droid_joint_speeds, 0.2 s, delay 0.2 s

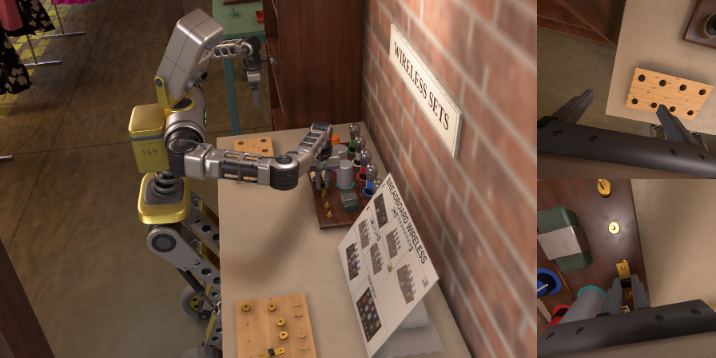R joints 85 23 -94 86 -94 84 -27, 478 -75 63, 0 0 -100, -100 -1 0, 17. L joints 110 93 -92 128 -80 104 -143, 290 370 192, 0 0 -100, 0 -100 0, 110. Torso joints 372. Base. Camera 241 -1636 1216, 3 82 -58, 99 -9 -7

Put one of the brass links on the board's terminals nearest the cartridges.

[-0.05, -0.01, -0.02, -0.02, -0.04, -0.04, -0.01, 0.92, 0.00, 0.00, 0.00, 0.00, 0.00, 0.00, 0.00, 0.00, 0.000, 0.000, 0.000, 0.00]
